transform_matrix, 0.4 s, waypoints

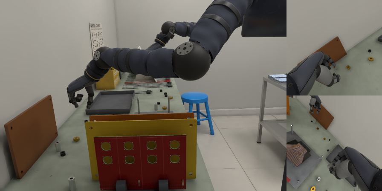R 562 81 230, -1 0 -100, 65 76 -1, 4, tips 16 34 124, 16 61 125, 6 45 62, -10 43 55, -22 42 51. L 553 509 173, 16 -8 -98, -85 -52 -9, 18, tips 15 -23 124, 16 -70 125, 6 -44 74, -10 -40 66, -21 -39 60. Base. Camera -166 980 448, 63 -72 -29, -76 -65 -5
right matrix: -0.763 0.646 -0.008 0.562 0.646 0.763 -0.003 0.081 0.004 -0.007 -1.000 0.230; gripper: 0.004; thumb: 0.016 0.034 0.124; index: 0.016 0.061 0.125; middle: 0.006 0.045 0.062; ring: -0.010 0.043 0.055; little: -0.022 0.042 0.051
left matrix: 0.506 -0.848 0.160 0.553 -0.849 -0.522 -0.085 0.509 0.155 -0.093 -0.984 0.173; gripper: 0.018; thumb: 0.015 -0.023 0.124; index: 0.016 -0.070 0.125; middle: 0.006 -0.044 0.074; ring: -0.010 -0.040 0.066; little: -0.021 -0.039 0.060
base: 0.000 0.000 0.000

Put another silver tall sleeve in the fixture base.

right matrix: -0.769 0.640 -0.001 0.585 0.640 0.769 -0.001 0.152 0.000 -0.001 -1.000 0.242; gripper: 0.000; thumb: 0.017 0.046 0.120; index: 0.018 0.049 0.121; ring: -0.011 0.044 0.055; little: -0.022 0.042 0.050
left matrix: 0.812 -0.543 0.217 0.596 -0.534 -0.839 -0.104 0.577 0.238 -0.031 -0.971 0.168; middle: 0.006 -0.044 0.075; ring: -0.010 -0.040 0.067
